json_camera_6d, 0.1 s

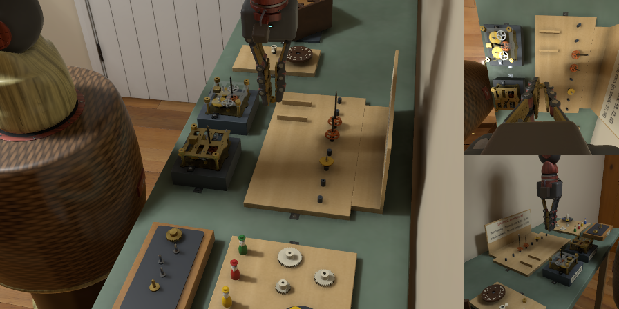R 76 -118 1090, 8 76 64, 98 6 -19, 9. Camera 744, -8 -76 -64
{"arm": {"position": [0.076, -0.118, 1.090], "rotation": [0.180, -0.647, 0.741, 0.981, 0.058, -0.188], "gripper": 0.009}}

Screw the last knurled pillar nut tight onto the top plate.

{"arm": {"position": [0.023, -0.111, 1.086], "rotation": [-0.293, -0.596, 0.748, 0.954, -0.238, 0.184], "gripper": 0.007}}
